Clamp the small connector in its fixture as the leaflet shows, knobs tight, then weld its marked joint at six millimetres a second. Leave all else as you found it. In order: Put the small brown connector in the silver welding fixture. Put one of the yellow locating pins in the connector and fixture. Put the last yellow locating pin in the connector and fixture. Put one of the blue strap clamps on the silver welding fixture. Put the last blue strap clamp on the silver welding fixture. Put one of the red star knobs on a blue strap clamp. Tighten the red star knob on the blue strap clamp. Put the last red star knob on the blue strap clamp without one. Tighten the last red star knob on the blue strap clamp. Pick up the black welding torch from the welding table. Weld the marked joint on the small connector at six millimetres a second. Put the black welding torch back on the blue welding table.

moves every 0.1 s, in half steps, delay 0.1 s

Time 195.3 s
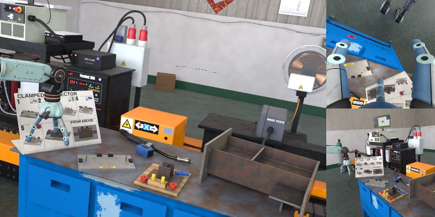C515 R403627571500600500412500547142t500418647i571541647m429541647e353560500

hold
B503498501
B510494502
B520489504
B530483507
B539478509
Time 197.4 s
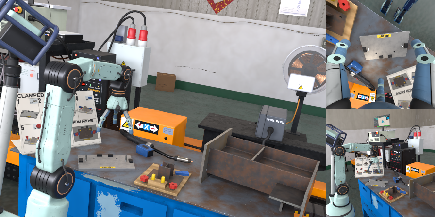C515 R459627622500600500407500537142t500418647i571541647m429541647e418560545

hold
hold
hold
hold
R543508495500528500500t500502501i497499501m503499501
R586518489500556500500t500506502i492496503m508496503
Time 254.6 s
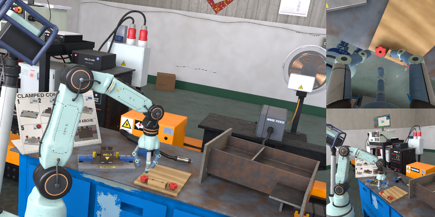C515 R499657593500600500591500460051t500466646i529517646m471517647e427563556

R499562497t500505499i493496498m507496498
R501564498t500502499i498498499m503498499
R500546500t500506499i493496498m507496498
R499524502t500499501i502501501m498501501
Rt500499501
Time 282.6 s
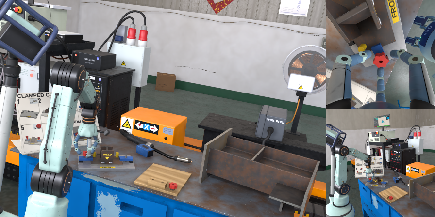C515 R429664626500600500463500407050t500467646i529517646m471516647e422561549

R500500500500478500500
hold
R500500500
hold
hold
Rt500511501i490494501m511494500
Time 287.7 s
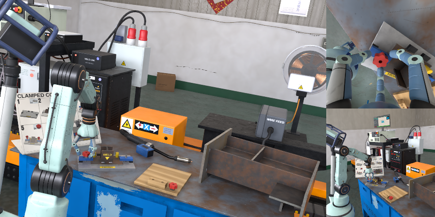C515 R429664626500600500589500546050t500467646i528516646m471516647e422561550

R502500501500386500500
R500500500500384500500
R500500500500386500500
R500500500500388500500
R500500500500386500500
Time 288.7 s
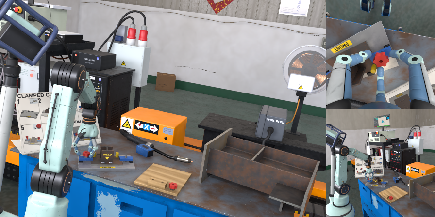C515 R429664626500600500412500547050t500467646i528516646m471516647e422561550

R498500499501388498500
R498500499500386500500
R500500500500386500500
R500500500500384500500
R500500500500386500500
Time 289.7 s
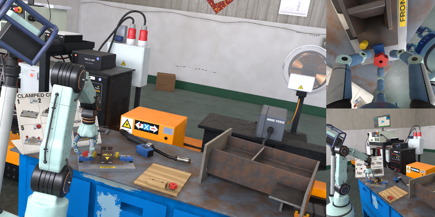C515 R429664626500600500455500411050t500467646i528516646m471516647e422561550

R500500500501528498500
R501500498500556500500
R501500498500568500500
R502500501500564500500t500504500i496498500m505498500
R500500500500546500500
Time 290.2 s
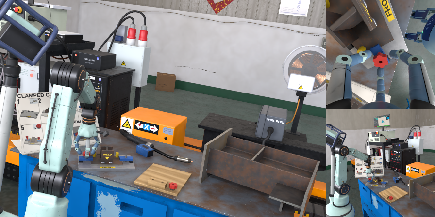C515 R429664626501600500418501443046t500469646i527515646m473516647e422561550

R500500500500526500500t500504500i496498500m505498500
R500500500500512500500t500504500i496498500m505497500
R500500500500504500500t500504500i496498500m504497500
Rt500504500i496498500m505497500
R500500500500508500500t500504500i496498500m500499499
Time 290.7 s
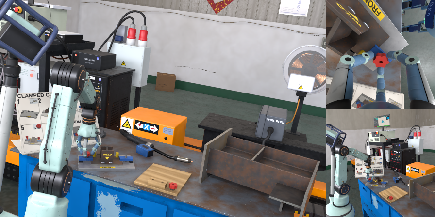C515 R429664626501600500413501451035t500475646i522513646m478513647e422561550

R500500500500544500500t500504500i496497500m500500499
R500500500500584500500t500499500i499500500m502499499
R500500500500602500500t500508497i488494495m514492495
R499500502500606500500t500516493i478489488m524486488
R499500502500608500500t500523488i471484481m530482481
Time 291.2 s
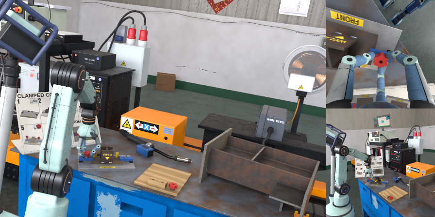C515 R429664626501600500402501521030t500477646i521510647m481512646e422561550

R502500501500610500500m528483482
R502500501500608500500
R500500500500606500500i471486482
R500500500500608500500t500521490m526482483
R502500501500608500500
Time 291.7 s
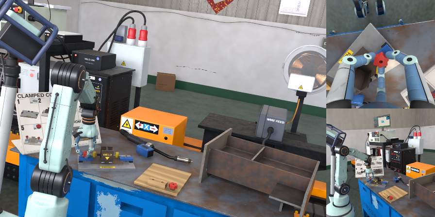C515 R429665626500600499467501594029t500478646i521510646m482513646e422561550

R502500501500606500500
R502500501500600500500
R502500501502564501500
hold
Rt500521489i470487482
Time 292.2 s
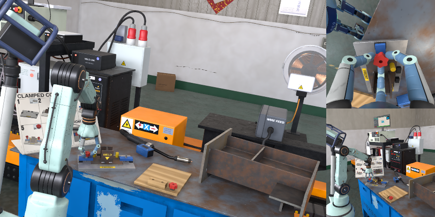C515 R429665626500600500534500594029t500478646i521509646m482512646e422561550

hold
R502500501500504500500
R502500501500528500500
R502500501500554500500
R502500501500568500500
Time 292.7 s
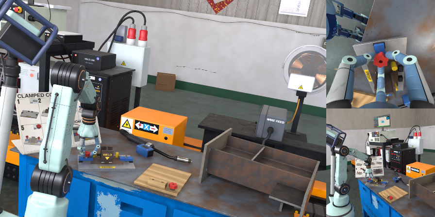C515 R429665626500600500559500581029t500478646i521510646m482512646e422561550

R502500501500570500500i470488482m526482482
R502500501500568500500
R502500501500564500500
R502498501500540500500
R502498501500516500500i469490482m524480482
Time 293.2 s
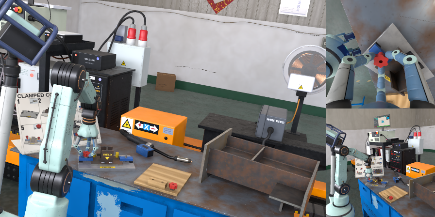C515 R429665626499600500590501543029t500478646i522508646m483513646e422561550

hold
hold
R501500503500528500500t501521489i468491482m523478483
R501500503500554500500
R502498501500564500500
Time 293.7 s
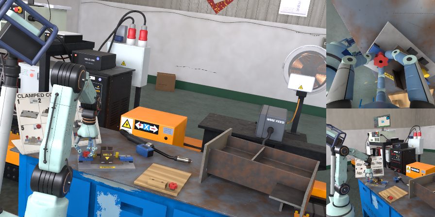C515 R429665626499600500597501525029t500477646i522507646m483514646e422561550

R502498501501562498500t501522489i468493482m522476482
R503498499501540498500t501522489i468497483m522474482
R501498498t501522489i467501484m520471482
Rt501522489m519470482
Rt501522489i466503483m519469481
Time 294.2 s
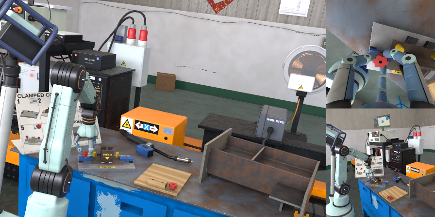C515 R429665626500600500600500496029t500478646i522503645m484517646e422561550

R503498499500508500500
R503498499500532500500t501522489i465504483m519468481
R503498499500552500500
R503498499502540501500t501521489i464506483m520469480
hold
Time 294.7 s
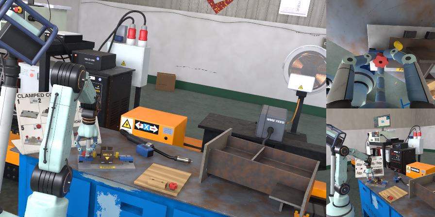C515 R429665626499600500596501472029t500478646i522503645m481512646e422561550

R503498499500506500500t501521489i463507482m522472480
Rt501522489i468497483m522473481
hold
R500498500500508500500t501522489i479486487m523475481
R500500504500532500500t501523488i498480496m522477481
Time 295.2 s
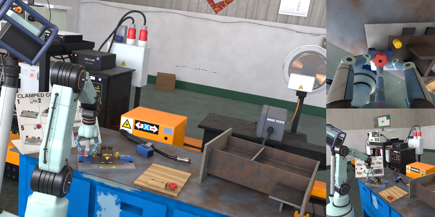C515 R429665625499600500594501466025t500476646i492516634m482509645e422561550

R500498504501552498500t501523488i511483504
R500500507501540498500t501526486i519486509
Rt500527485i518484507m521489486
R505502510502504501500t500522489i501481496m523504491
R507504511m517510496
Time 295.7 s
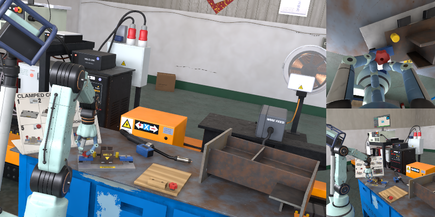C515 R428664625500600499584500446021t500479645i494517636m490487635e422561549

Rt500520490i499482495m514509497
Rt500512494i507487501m508512501
Rt500498499i521495508m493519508
Rt500490500i533502512m482526511
Rt500488501i538504513m478529512
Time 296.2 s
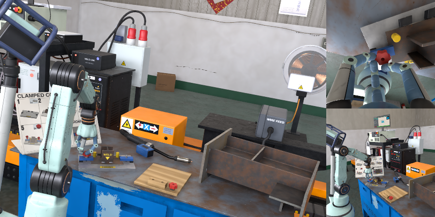C515 R428664625499600500584501446022t500477645i495517635m486492637e422561549

Rt500461503i514488508m504514506
Rt500466503i519492507m503505500
Rt500476501i489486497m518492496
Rt500495499i487489495m514493495
Rt500502499i485488494m515492495
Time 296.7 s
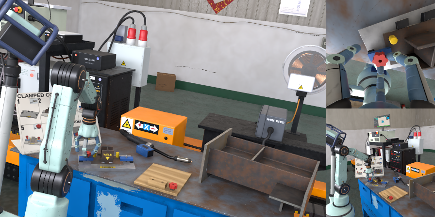C515 R429664626500600500584501446053t500440648i519513647m482509646e422561550

Rt500504500i484489493m515493494
Rt500503500i483489492m516493493
Rt500503500i482488491m517492492
Rt500503500i481488490m518492491
Rt500504500i480487489m519492490
Rt500504500i479487489m520491490
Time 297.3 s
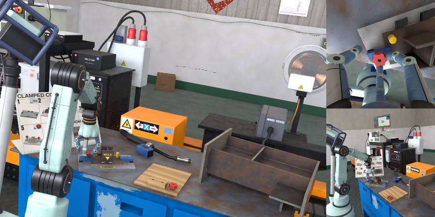C515 R430664626500600500584500446048t500446648i518511647m482508646e422561549

Rt500504500i478487488m521491489
Rt500504500i477486487m522490488
Rt500504500i476486486
Ri475485485m523490487
Rt500503500i476486486
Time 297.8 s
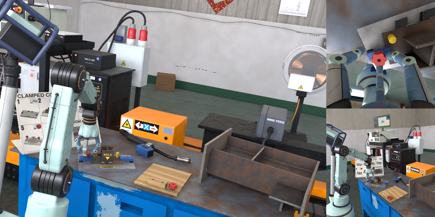C515 R430664626500600500584500446042t500452648i518510647m482507646e422561549

Ri486492492m513496493
Rt500505499i505503498m495506499
Rt500505499i517510500m484513501
Ri519510500m482514501
Ri517508500m484510501
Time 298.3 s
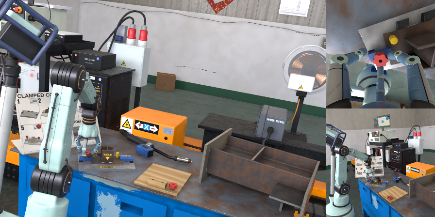C515 R429665626500600500584501446057t500458647i530518646m471517646e422561550

Ri507503500m493504500
Ri501501500
hold
hold
R504456498
R512418496500502500500t500501499
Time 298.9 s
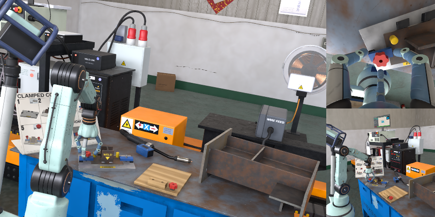C515 R429661626499600500584501446067t500458647i536521646m464521646e422561548

R541428483500510500500t500505499i495497499m505497499
R570460473500516500500t500501500i500500501m500500501
R589482465498520499500t500504500i495497500m505497500
R594494464498522499500t500499501i501500501m500500501
R596500462498520499500t500500501i500499500
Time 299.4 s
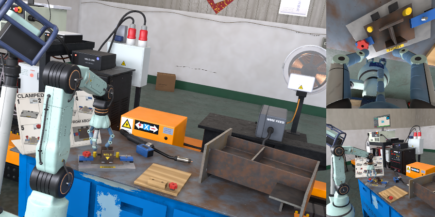C515 R450650617499600501574502433060t500462647i533519647m467519647e418560541

R598502461498520499500t500499500i501500500m499500500
R598502461499522497500t500501500m500500499
R597502463499522497500t500502500i498499500m502499500
R596502462499522497500t500501500i499500500m501500500
R596502462497520498500t500501500
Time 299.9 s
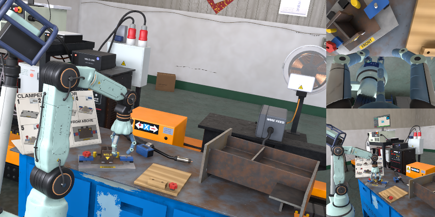C515 R473650607499600501561502420059t500463647i533519647m468519647e417560547

R597500463498520499500i499500500m501500500
R597502463499522497500t500501500
R597502460499522497500t500505499i495497499m505497499
R596502462498520499500t500501500i500499500m500499500
R600502462498520499500t500504499i495497499m504497499
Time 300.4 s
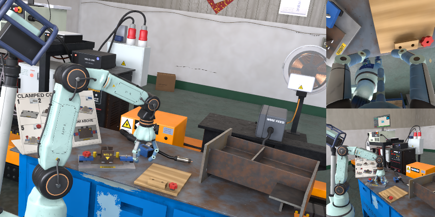C515 R502650595499600501542501409054t500465647i530517646m470517646e427562556

R600502462498522496500t500501500i499500500m500499500
R596502462498522496500t500500501i500500501m500500501
R596504462499522497500t500501500i500500501m500500501
R592516464498520499500t500499500
R579528470498516499500
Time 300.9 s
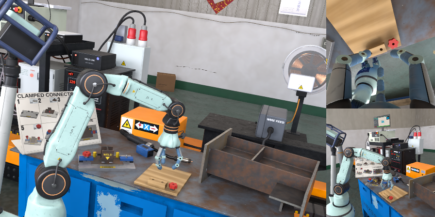C515 R527652585499600500524500403052t500466647i529517647m471517647e445568560

R545532483499510497500t500499500
R516530493
R501518498
R500508500500500500500i501500500
hold
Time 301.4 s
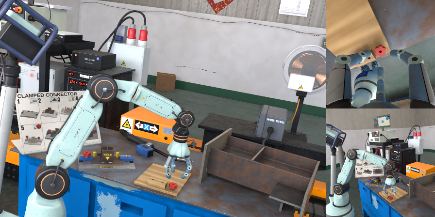C515 R531657583500600500521500402052t500466647i529517647m471517647e450570561

hold
hold
R500534500t500502500i496498499m503498499
R500564500t500506499i492496498m508496498
R498564499t500502499i497498499m503499499
R498544499t500506499i493496498m507496498
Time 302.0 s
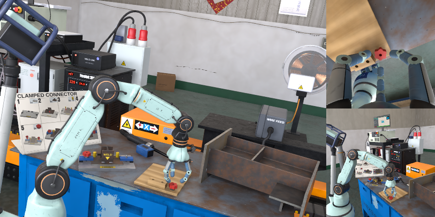C515 R531667583499600500521500402042t500470646i524514646m476514646e453572562

R500522500t500499501i502501501m497501501
R500508500
Rt500498501
hold
Rt500505500i496498500m504498500
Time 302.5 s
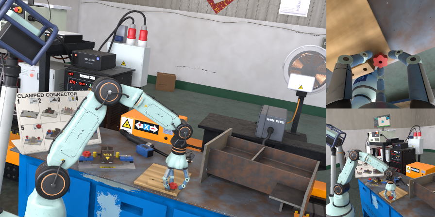C515 R531670583500600500521500402045t500469647i526515647m473515646e454572563

hold
Rt500506500
Rt500505500i496498500m504498500
Rt500505500i496498500m504498500
Rt500501500i496498500m501500500
Rt500503499i497498499m503498499
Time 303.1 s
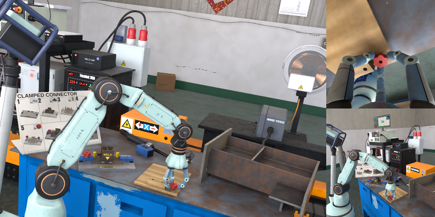C515 R531670583500600500521500402033t500476647i521512647m478513647e454572563

Rt500507497i492495496m509495496
Rt500511495i488493494m513493494
Rt500508497i491495496m510494496
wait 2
R500482500t500508497i491495496m510494496
R500460500
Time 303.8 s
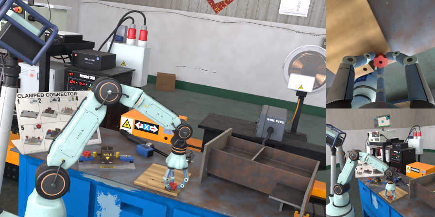C515 R531669583500600500521500402031t500477647i520512646m478512646e454572563

R500430500
R499410502500498500500i490495495m511494495
R490422508500484500500t500509496i489494495m512493495
R483444516500466500500t500510496i488493495m513492494
R481472519500450500500t500511496m514492494
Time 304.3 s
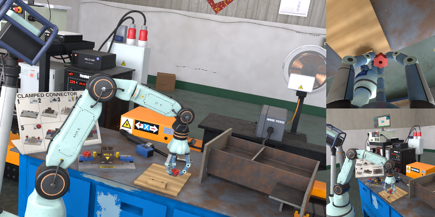C515 R529650584500600500533500406031t500477646i520511646m478512646e447569561

R480488521500438500500
R479496520499434502500i488493494
R475498522499434502500
R474500524502434501500
R475500522502436501500
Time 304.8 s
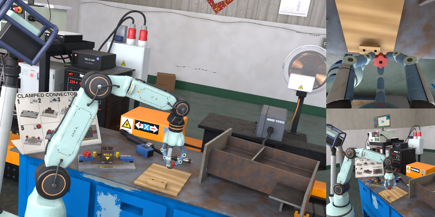C515 R523648591500600500581500441031t500478646i520511646m479512646e443567561

R477500523500436500500
R477500523500434500500
R475500522500434500500
R475500522500436500500
R477500523502434501500
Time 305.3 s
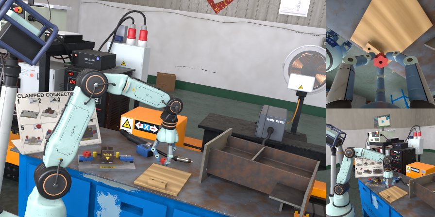C515 R517649596500600500600500493031t500478646i520511646m479512646e439566561

R477500523501434503500
R475500522499434502500
R475500522500434500500
R476498525500436500500
R477498523500436500500
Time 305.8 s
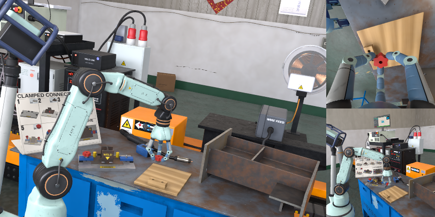C515 R510649603500600500585500553031t500478646i520511646m479512646e436566562

R477500523502434501500
R475500522502434501500
R475500522500434500500
R474500524500434500500
R475500522500434500500
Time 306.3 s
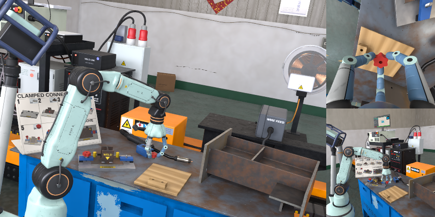C515 R503649610500600500532500595031t500478646i520511646m479512646e434565562

R475500522500436500500i487494494m514491493
R477500523500436500500
R477500523502434501500
R477500523502434501500
R475500522500434500500
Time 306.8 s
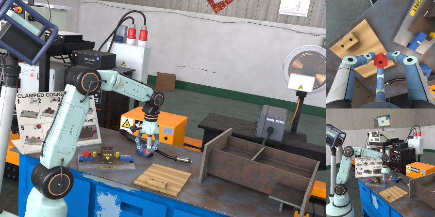C515 R497649617500600500470500595031t500478646i519512646m478512646e432565562

R474500524500436500500
R477498523500436500500
R477498523500434500500
R475500522500434500500
R475500522500434500500
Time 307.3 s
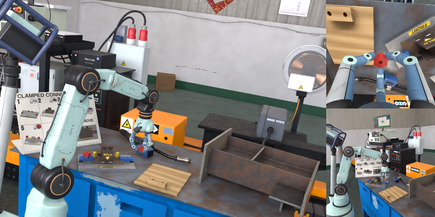C515 R490648623500600500420500560031t500478646i519512646m478512646e431565563

R475500522500434500500
R474500524502434501500
R476500525502436501500m514493494
R477500523500434500500
R477500523500434500500
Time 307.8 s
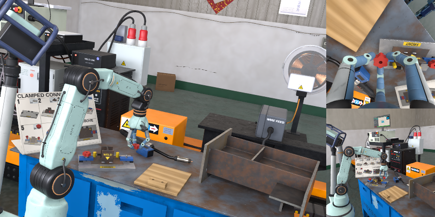C515 R484649630500600500400500502031t500478646i519512646m478512646e430565564

R475500522500434500500
R476500520500436500500
R478502522500436500500
R480508521502438501500
R481526516502448501500
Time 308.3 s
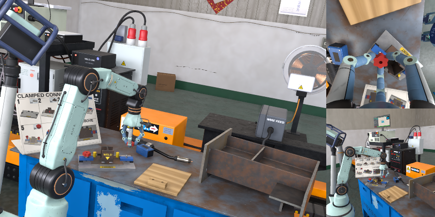C515 R477649636500600500417500444031t500478646i519512646m478512646e430566566

R483540513500460500500
R489542510500478500500
R497534505
R500518500
R500506500
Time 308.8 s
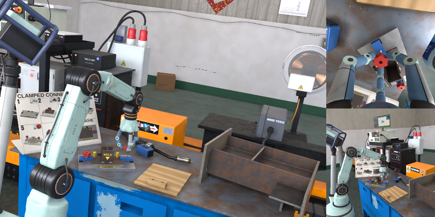C515 R475658638500600500429500429031t500478646i519512646m478512646e432567568

hold
hold
hold
R501506498
R504514498503500499500
R503518499
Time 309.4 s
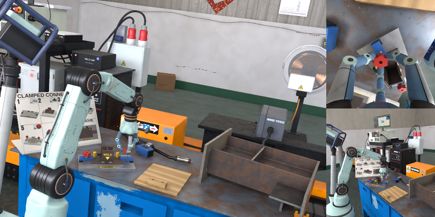C515 R475660638500600501429501429031t500478646i519512646m478512646e432567568

R502516501
R500514500
R500514500
hold
Rt499510496i488493495
